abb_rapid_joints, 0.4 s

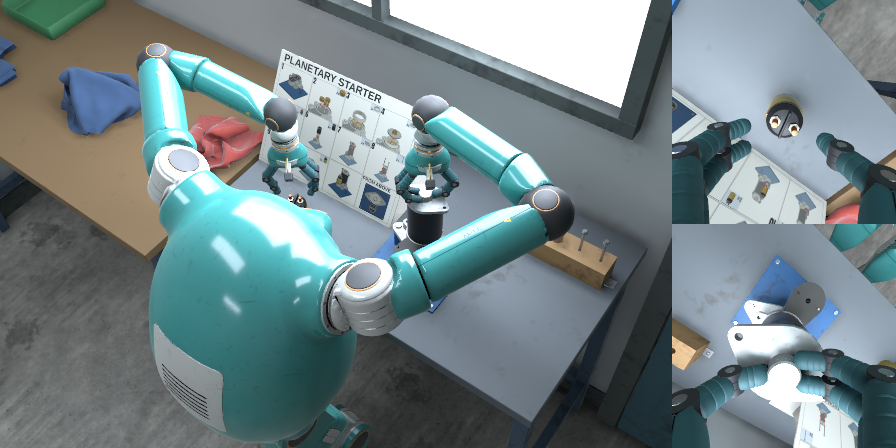R joints 102 58 -71 115 104 -90 -51, 390 -104 220, -3 2 -100, -66 75 3, 20, tips 0 -21 130, 12 16 131, -12 17 131. L joints 84 78 -73 140 -93 81 -148, 308 210 121, 1 0 -100, -65 76 0, 62, tips 0 40 146, 12 -39 147, -12 -39 147. Torso joints 468. Base. Camera -500 -706 1465, 45 44 -78, 63 -77 -8
T_ROB_R: MoveAbsJ [102.0,57.5,-70.6,115.0,103.9,-90.5,-51.5], vmax, fine, tool0;
T_ROB_R: g_MoveTo 20.5;
T_ROB_R: Set_thumb [0.0,-21.1,129.5];
T_ROB_R: Set_index [11.5,16.2,130.7];
T_ROB_R: Set_middle [-11.5,16.9,130.8];
T_ROB_L: MoveAbsJ [84.0,77.7,-73.4,140.4,-92.6,80.9,-147.6], vmax, fine, tool0;
T_ROB_L: g_MoveTo 61.9;
T_ROB_L: Set_thumb [0.0,40.0,145.8];
T_ROB_L: Set_index [11.5,-38.9,146.5];
T_ROB_L: Set_middle [-11.5,-39.2,146.6];
Set_torso [467.5];
Set_base [0.0,0.0,0.0];

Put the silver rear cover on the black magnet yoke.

T_ROB_R: MoveAbsJ [102.0,57.5,-70.7,115.0,103.8,-90.5,-51.5], vmax, fine, tool0;
T_ROB_R: g_MoveTo 37.5;
T_ROB_R: Set_thumb [0.0,-28.5,129.6];
T_ROB_R: Set_index [11.5,26.5,130.6];
T_ROB_R: Set_middle [-11.5,26.3,130.8];
T_ROB_L: g_MoveTo 62.5;
T_ROB_L: Set_thumb [0.0,40.3,145.8];
T_ROB_L: Set_index [11.5,-39.3,146.5];
T_ROB_L: Set_middle [-11.5,-39.9,146.6];
